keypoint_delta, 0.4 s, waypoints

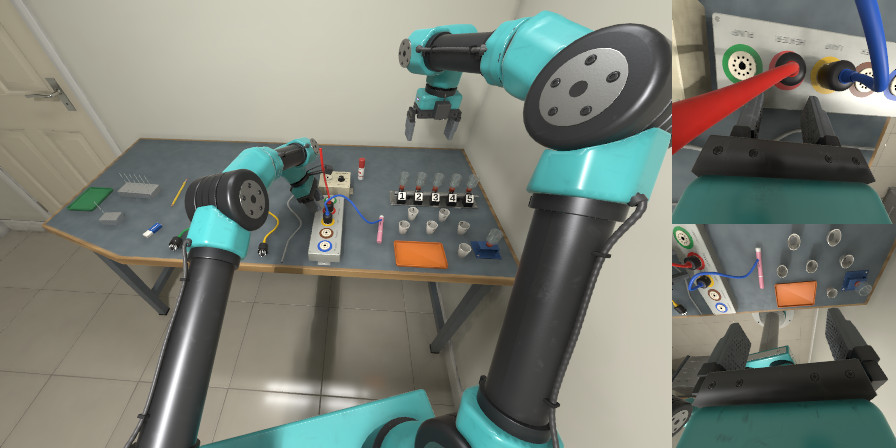R 242 344 655, 0 100 0, 100 0 4, 94. L -68 629 701, 47 88 -6, -12 0 -99, 48. Camera 1502, 0 72 69, 100 0 0

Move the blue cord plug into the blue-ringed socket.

R500500500 L515476439446527523400526521
